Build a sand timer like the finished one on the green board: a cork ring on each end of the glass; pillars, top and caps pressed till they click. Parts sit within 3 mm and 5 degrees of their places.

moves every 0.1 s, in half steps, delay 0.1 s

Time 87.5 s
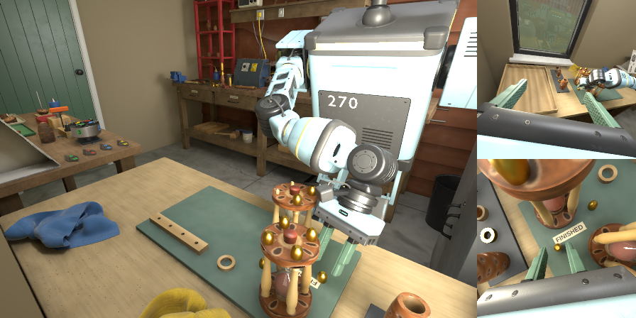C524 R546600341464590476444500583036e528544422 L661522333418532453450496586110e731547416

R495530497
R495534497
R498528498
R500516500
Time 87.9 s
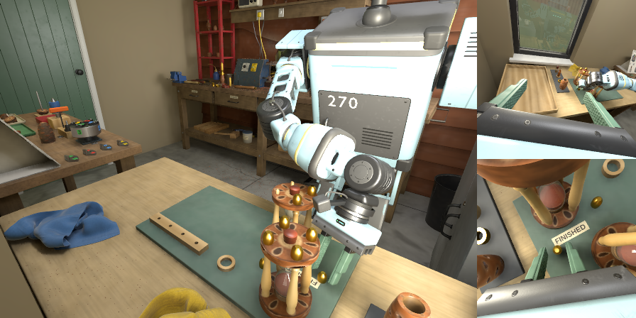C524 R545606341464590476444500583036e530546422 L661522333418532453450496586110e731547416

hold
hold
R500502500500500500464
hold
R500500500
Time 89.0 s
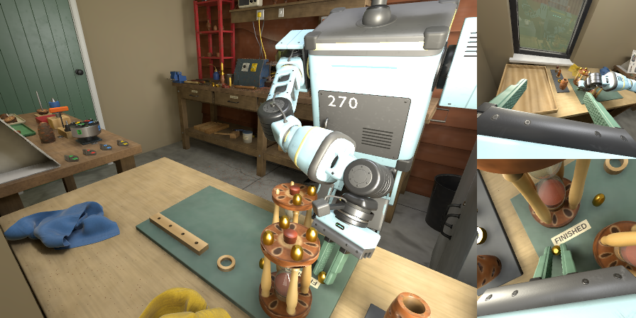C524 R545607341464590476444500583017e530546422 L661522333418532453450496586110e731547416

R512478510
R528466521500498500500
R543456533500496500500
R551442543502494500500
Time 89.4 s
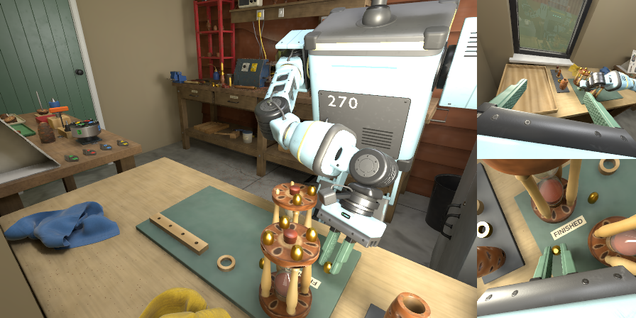C524 R551600345464590475442500582017e527545423 L660522333418532453450496586110e731547416

R548430550502492500500e473466497
R536420550500490500500e467454496
R522414551502490502500e461446499
R499414547502490500500e452434503
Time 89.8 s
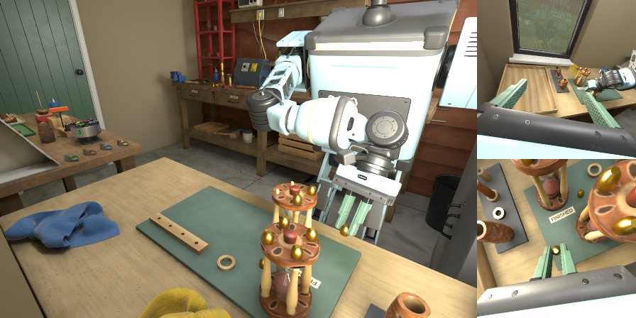C524 R559583356466590473437500577017e520537423 L661522333418532453450496586110e731548416

R476414543502488500500e439420514
R450420536502488500500e434430527
R428432526502490500500e432450537
R412452517502490500500
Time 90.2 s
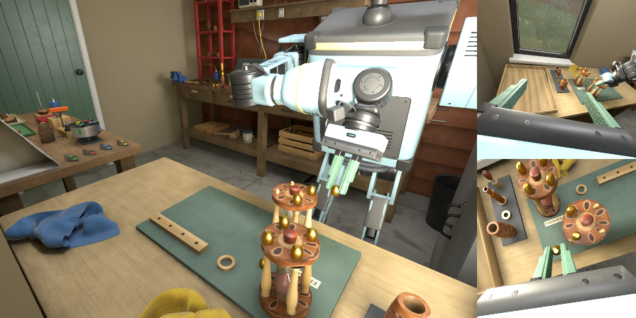C524 R549566364469590470430499572017e506523428 L661522333418532453450496586110e731547416

R405470512500490500500
R407492512500492500500
R414510510500494500500
R439520512
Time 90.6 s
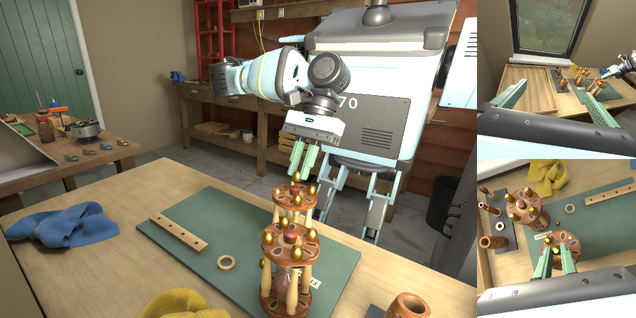C524 R529564366471591469426499567017e493521440 L660522333418532453450496586110e731548416

R465522511500498502500
R487516507
R496506503
hold
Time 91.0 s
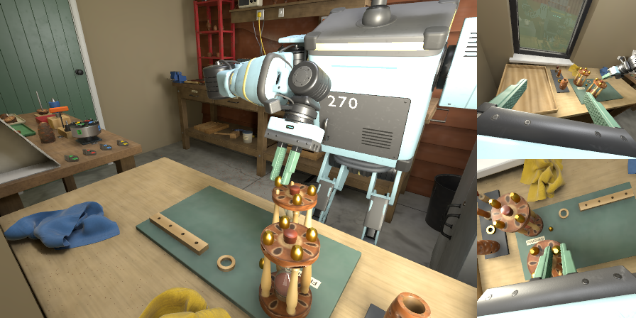C524 R524567368471590469425499566017e490523443 L661522333418532453450496586110e731548416

hold
R500510500
R498520500
R498524500
R500522500
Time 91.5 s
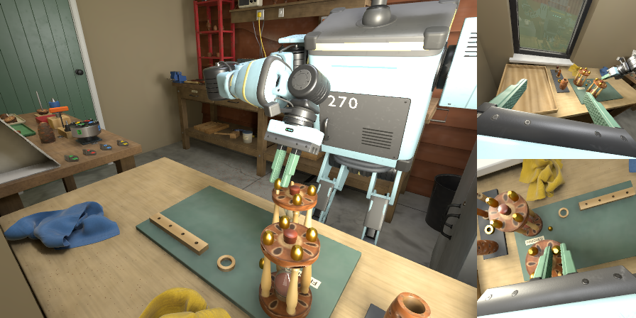C524 R524570368471590469425499567017e490524444 L661522333418532453450496586110e731548416

R500514500
hold
hold
R500500500500500498510
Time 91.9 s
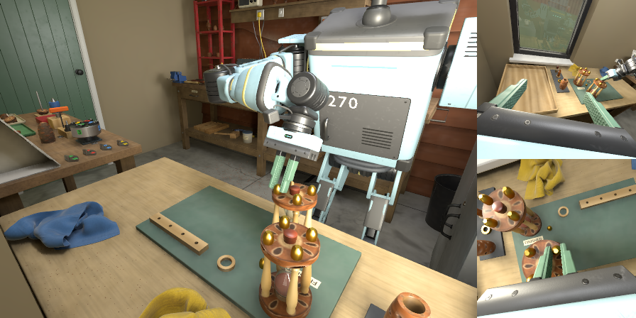C524 R524572368471590469425499567017e490525444 L661522333418532453450496586110e731547416

R500500500500500498509
hold
hold
R500494498
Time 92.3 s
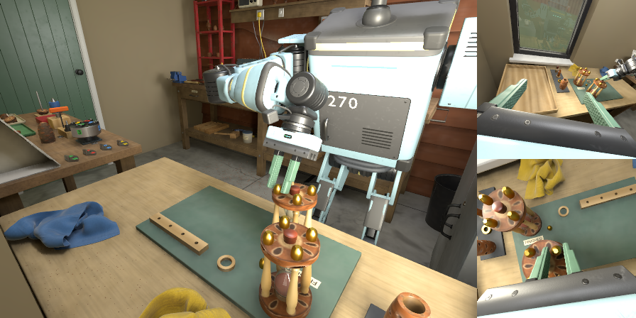C524 R524572368471591469425499567026e490525444 L661522333418532453450496586110e731548416

R497482496
R497476496
R497478496
R497484496
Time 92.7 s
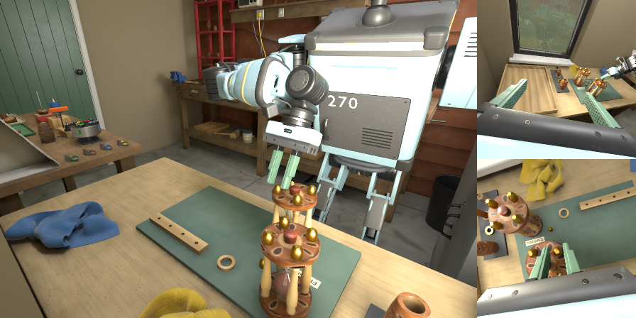C524 R524568367471591469425499567026e490523444 L661522333418532453450496586110e731548416

hold
R500498500
R500500500500500500474
hold
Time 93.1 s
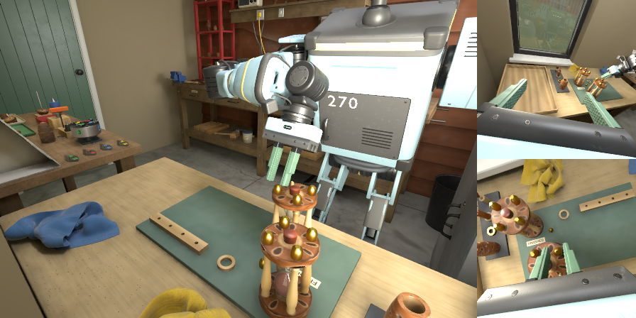C524 R523567367471591469425499567025e490523444 L661522333418532453450496586110e731548416

hold
hold
hold
R500506500
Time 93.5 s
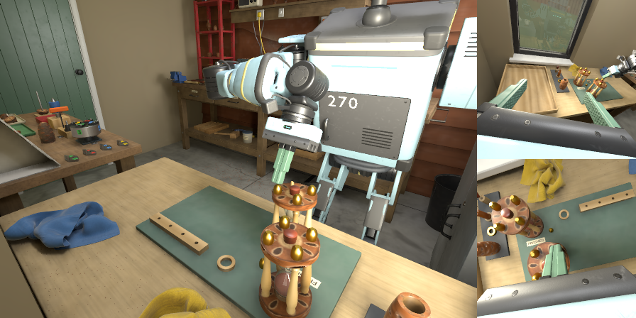C524 R523567367471591469425499567000e490523444 L661522333418532453450496586110e731548416

R500514500
R500518500
R500524500
R498530498
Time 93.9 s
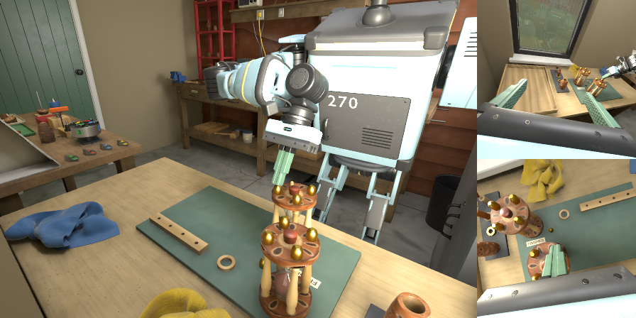C524 R523568367471590468425500567000e490524444 L661522334418532453450496586110e731547416

R498534500502500500500
hold
R500534498
hold
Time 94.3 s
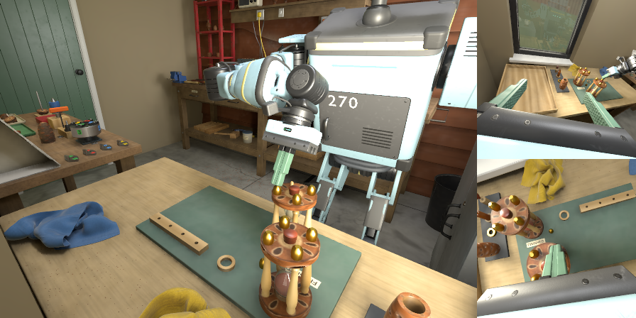C524 R523568367470589467426500567000e490524444 L661522334418532453450496586110e731547416

hold
hold
R502516498
R500500498
R494490501
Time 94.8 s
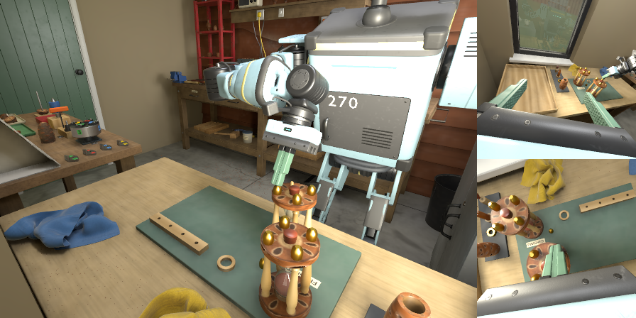C524 R523568367470590468425499567000e490524443 L661522333418532453450496586110e731548416

R485482507500498500500
R471484518500490500500
R456494525500480498536e463490554
R446504527498470498500e458494569
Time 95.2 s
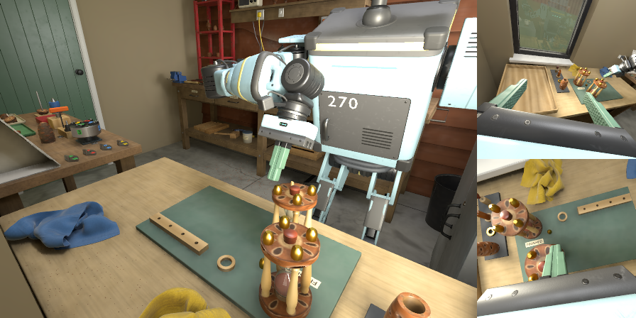C524 R519565369472590467422499563000e485522450 L661522333418532453450496586110e731548416

R444508527498466500500
R450510524498464500500
R453510519498464500500
R454514517498464500500
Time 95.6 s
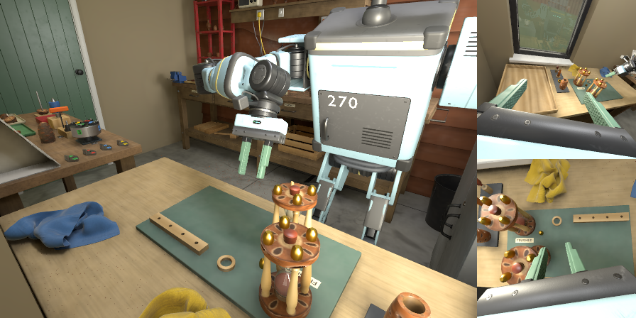C524 R507567375482590460408500540036e477522466 L660522333418532453450496586110e731547416

R458518514498462498500
R459524510498462498500
R464528503498464500500
R473534495498464500500
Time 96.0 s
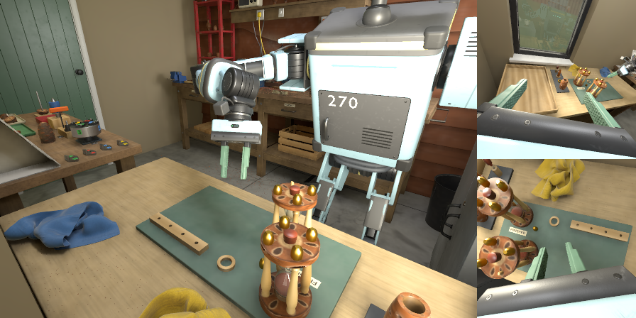C524 R498571377495589455401501513036e475525476 L660522333418532453450496586110e731547416

R483536487498462500500
R492538479498462500500
R503538473498464500500
R513536471498464500500
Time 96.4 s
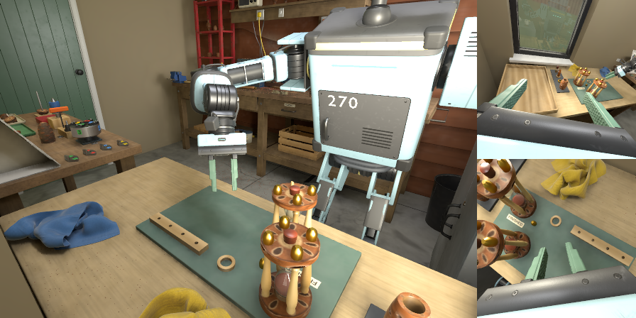C524 R495579374508589454401501485036e476529474 L660522333418532453450496586110e731547416

R521534470498464500500
R524530467498462500500
R526530466498462500500
R528530466498464500500
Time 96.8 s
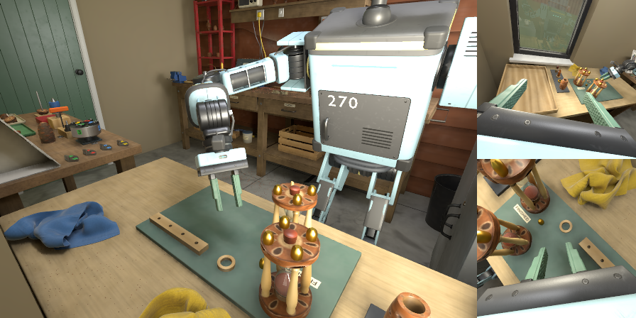C524 R499586367521588457409501458036e479533466 L661522333418532453450496586110e731547416

R532530465498464500500
R536530465498464500500
R538530462498464500500
R539530460498464500500
